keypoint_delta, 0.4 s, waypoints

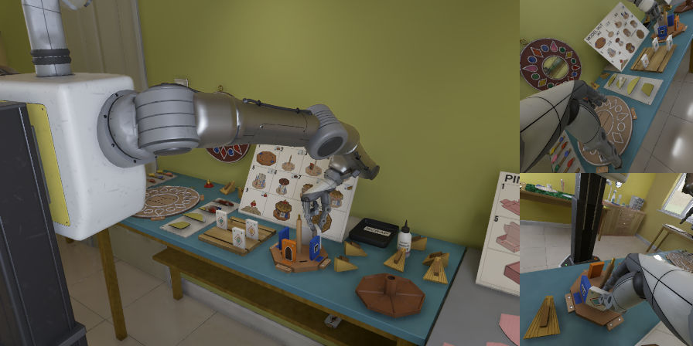R 158 555 1068, 1 95 -32, -99 -4 -15, 0, tips 17 42 134, 17 62 135, 7 48 68, -11 46 60. L -511 428 1328, 0 100 0, -91 0 -42, 104, tips 9 10 133, 25 -112 135, 6 -113 135, -11 -113 131. Base. Camera 650, -1 33 94, 100 3 0

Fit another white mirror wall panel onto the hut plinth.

R497504500504501501495501500t503535481i507465480m500500500r500499500 L499500500501501500501500500t500500500m500500500
